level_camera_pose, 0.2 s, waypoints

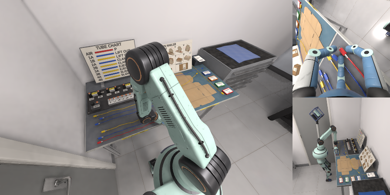R 161 689 328, 69 67 27, -62 74 -24, 26, tips 0 -21 147, 18 11 146, -19 10 147. Base. Head -20 53. Camera 709, 0 80 60, 100 0 0
R540672332569567527438574476026t500500500i500500500m500500500 B500500500 E500500

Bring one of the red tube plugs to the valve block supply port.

R540673332569567527438574476028t500500499i502500501m500502500 E502500
